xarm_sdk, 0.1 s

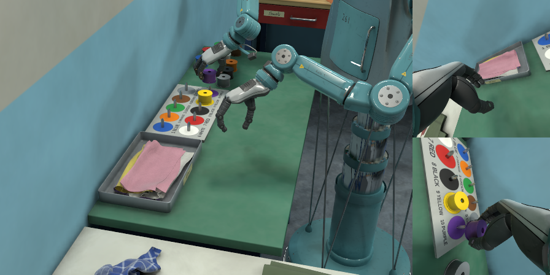R 425 -369 78, -3 -41 -91, 100 -8 0, 41, tips 16 17 124, 21 73 125, 4 72 126. L 554 109 147, 13 0 -99, -99 5 -13, 50, tips 15 -15 124, 21 -79 125, 4 -79 125. Base. Camera 1188 1389 917, -34 -80 -49, -92 38 2
right.set_servo_cartesian([425.3, -369.0, 77.5, -180.0, 24.1, 85.7])
right.set_gripper_position(365)
right.move_thumb(15.6, 16.5, 124.2)
right.move_index(20.8, 73.3, 125.4)
right.move_middle(4.1, 72.3, 125.6)
left.set_servo_cartesian([554.3, 108.6, 146.9, -172.3, 0.4, -92.9])
left.set_gripper_position(439)
left.move_thumb(14.6, -14.6, 124.3)
left.move_index(21.2, -79.1, 125.4)
left.move_middle(4.1, -79.3, 125.4)
base.move(0.0, 0.0, 0.0)

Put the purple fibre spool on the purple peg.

right.set_servo_cartesian([428.6, -355.8, 71.5, -180.0, 24.0, 85.3])
right.set_gripper_position(236)
right.move_thumb(16.1, 27.6, 122.5)
right.move_index(20.5, 66.6, 124.3)
right.move_middle(3.7, 67.8, 124.4)
left.set_servo_cartesian([554.6, 108.7, 147.7, -172.3, 0.3, -92.9])
left.set_gripper_position(443)
left.move_thumb(14.7, -14.3, 124.3)
left.move_middle(4.2, -79.2, 125.4)
